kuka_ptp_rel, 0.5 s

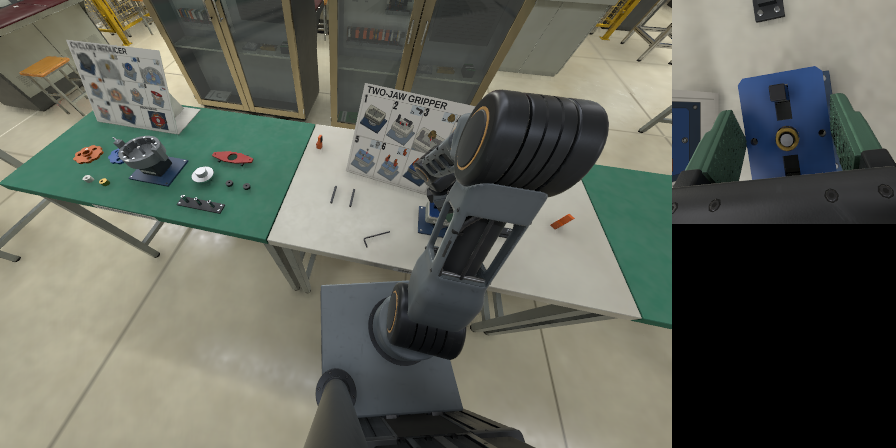R joints 16 19 124 -52 50 -51, 381 -214 101, -16 -59 -79, -96 27 -1, 71. Torso joints 449. Base. Camera 7 163 661, 51 -3 -86, -5 -100 0

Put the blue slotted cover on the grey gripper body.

PTP_REL {A1 0.01, A2 0.09, A3 0.19, A4 -0.28, A5 -0.36, A6 0.43}
GRIP(84.3)
